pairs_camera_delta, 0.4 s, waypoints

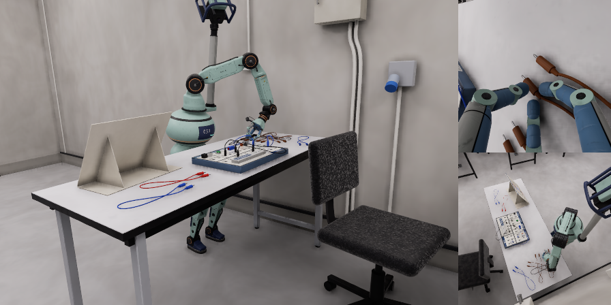R 129 -95 2150, -57 77 -28, 55 61 57, 17, tips 0 -17 147, 15 7 146, -15 7 146. Base. Camera 1174, -3 -97 -23

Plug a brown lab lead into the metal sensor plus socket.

position x=+0 y=+1 z=+0 grip=-14 thumb thumb_x=+0 thumb_y=+0 thumb_z=+0 index index_x=-13 index_y=-6 index_z=-5 middle middle_x=+14 middle_y=-6 middle_z=-5 | base forward=+0 left=+0 turn_left=+0.0
